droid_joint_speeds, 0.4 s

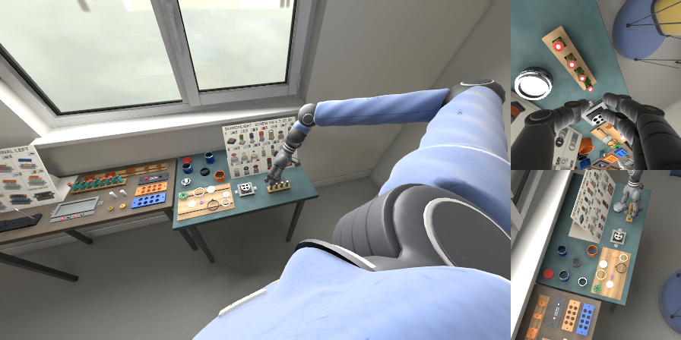R joints 104 84 -122 120 -55 11 -1, 547 -443 97, 7 44 -89, -59 74 32, 21, tips 0 -22 177, 15 21 178, -15 21 178. Torso joints 666. Head -35 46. Camera 120 -55 762, 57 -39 -72, -57 -82 0

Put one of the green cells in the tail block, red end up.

[-0.06, 0.00, -0.02, -0.03, 0.06, -0.02, -0.05, 0.86, 0.000, 0.000, 0.000, 0.000, 0.000, 0.000, 0.000, 0.000, 0.000, 0.000, 0.00, 0.00]
